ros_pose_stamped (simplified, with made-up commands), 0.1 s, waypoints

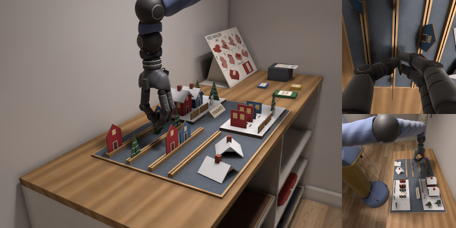R 824 14 100, -5 0 -100, -100 -5 5, 0, tips 0 -10 176, 15 9 177, -15 9 178. Base. Camera 196 792 513, 55 -75 -37, -81 -58 -4
pose: {position: {x: 0.8241, y: 0.0138, z: 0.0997}, orientation: {x: 0.723, y: -0.690, z: -0.018, w: 0.018}}
gripper: {position: 0.0000}
thumb: {thumb_x: 0.0000, thumb_y: -0.0100, thumb_z: 0.1756}
index: {index_x: 0.0152, index_y: 0.0093, index_z: 0.1775}
middle: {middle_x: -0.0152, middle_y: 0.0091, middle_z: 0.1775}
base: {forward: 0.0000, left: 0.0000, turn_left: 0.000}

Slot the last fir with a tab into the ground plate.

pose: {position: {x: 0.7955, y: -0.0817, z: 0.1283}, orientation: {x: 0.723, y: -0.691, z: -0.020, w: 0.020}}
thumb: {thumb_x: 0.0000, thumb_y: 0.0131, thumb_z: 0.1626}
index: {index_x: 0.0152, index_y: -0.0090, index_z: 0.1690}
middle: {middle_x: -0.0152, middle_y: -0.0094, middle_z: 0.1691}
base: {forward: 0.0000, left: 0.0001, turn_left: 0.001}
